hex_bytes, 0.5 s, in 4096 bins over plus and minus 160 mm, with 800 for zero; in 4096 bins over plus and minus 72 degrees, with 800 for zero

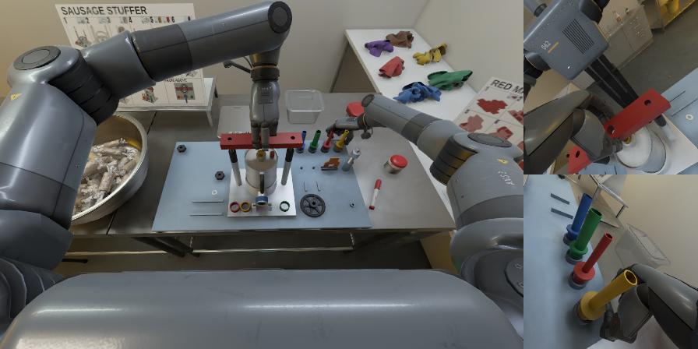R 334 631 568, -1 100 -1, -71 0 70, 15, tips 17 24 108, 26 69 109, 6 44 75, -13 41 67. L -4 378 348, 3 100 -1, -3 1 100, 33, tips 16 -24 123, 26 -73 125, 6 -74 124, -14 -43 56. Base. Head 0 58. Camera 656, 0 85 52, 100 0 0

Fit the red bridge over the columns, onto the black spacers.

800800800800800800D698008008008008008008008008008008008007FF80289A800800800CE1800800800800800800800800800800800800800800800800800
